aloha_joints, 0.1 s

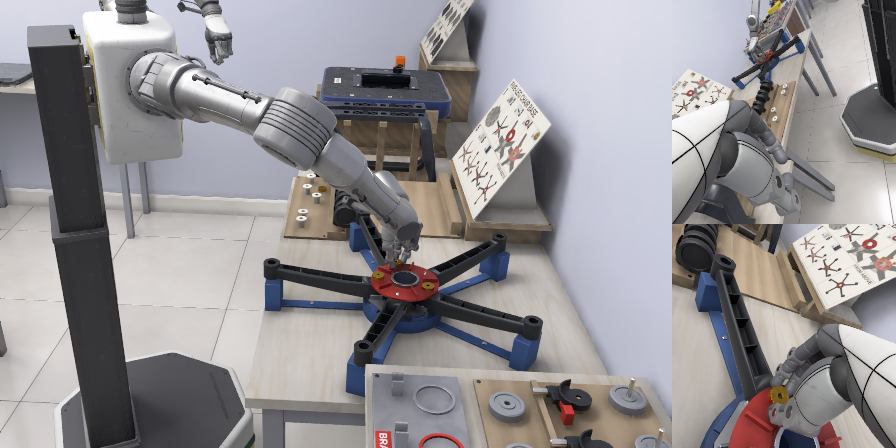R joints 55 89 -94 101 -64 12 146, 524 -398 875, 1 0 -100, 84 54 0, 17, tips 16 33 134, 26 65 136, 7 66 135, -11 46 60. L joints 81 119 -91 103 145 -77 -90, 365 579 1092, 0 0 -100, -17 99 0, 4, tips 17 -36 122, 19 -66 124, 7 -47 80, -11 -43 71. Torso joints 760. Base. Camera -117 -1516 1620, 36 81 -46, 92 -38 4
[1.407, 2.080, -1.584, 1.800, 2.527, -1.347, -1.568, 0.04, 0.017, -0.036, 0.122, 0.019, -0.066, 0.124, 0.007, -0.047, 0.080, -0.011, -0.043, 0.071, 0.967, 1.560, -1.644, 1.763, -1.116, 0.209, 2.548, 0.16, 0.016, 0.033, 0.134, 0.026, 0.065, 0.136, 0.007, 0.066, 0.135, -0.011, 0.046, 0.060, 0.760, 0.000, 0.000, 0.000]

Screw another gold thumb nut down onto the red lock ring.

[1.407, 2.081, -1.583, 1.802, 2.527, -1.347, -1.568, 0.04, 0.017, -0.036, 0.122, 0.018, -0.065, 0.124, 0.007, -0.047, 0.080, -0.011, -0.043, 0.071, 0.965, 1.569, -1.642, 1.769, -1.114, 0.211, 2.544, 0.16, 0.016, 0.032, 0.134, 0.026, 0.065, 0.135, 0.007, 0.066, 0.134, -0.011, 0.045, 0.061, 0.760, 0.000, 0.000, 0.000]
